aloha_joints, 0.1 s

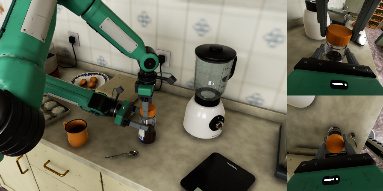R joints 125 -18 146 107 59 44 -158, 551 -356 156, -1 -1 -100, -98 -18 1, 60. L joints 68 -6 -103 69 -148 -1 -140, 550 -357 94, 15 -95 -27, -99 -16 0, 72. Torso joints 754. Camera -146 -614 689, 79 31 -54, 37 -93 0
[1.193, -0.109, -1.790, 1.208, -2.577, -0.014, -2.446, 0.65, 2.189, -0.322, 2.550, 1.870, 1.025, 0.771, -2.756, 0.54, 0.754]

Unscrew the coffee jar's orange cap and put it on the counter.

[1.190, -0.108, -1.788, 1.210, -2.580, -0.017, -2.450, 0.56, 2.194, -0.324, 2.549, 1.869, 1.026, 0.773, -2.750, 0.45, 0.754]
